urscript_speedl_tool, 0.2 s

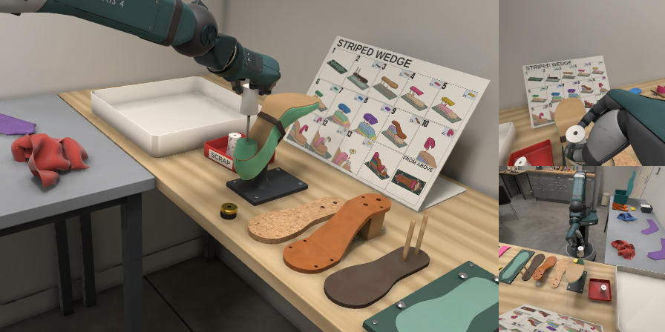R 29 295 938, -5 71 71, 100 0 8, 16, tips 15 24 124, 15 65 125, 7 45 63. Camera 1326, 3 44 90, 100 -8 0

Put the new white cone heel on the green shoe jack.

speedl(in_tool([-0.028, 0.007, 0.026, 0.00, 0.00, 0.00]), a=5)
rq_move(253)
set_thumb([0.000, 0.000, 0.000])
set_index([0.000, 0.000, 0.000])
set_middle([0.000, 0.000, 0.000])
